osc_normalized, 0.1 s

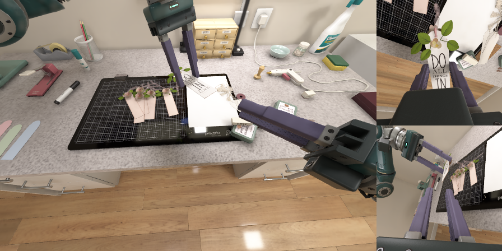R 317 62 220, 1 98 -17, 41 -16 -90, 22. L 351 223 190, 3 -32 -95, 97 -21 10, 35. Camera 153 46 381, 41 36 -84, 66 -75 0

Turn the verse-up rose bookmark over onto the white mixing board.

[0.006, 0.021, -0.004, 0.008, 0.090, -0.068, 0.44, 0.003, -0.004, 0.002, 0.005, -0.003, 0.004, 0.12]
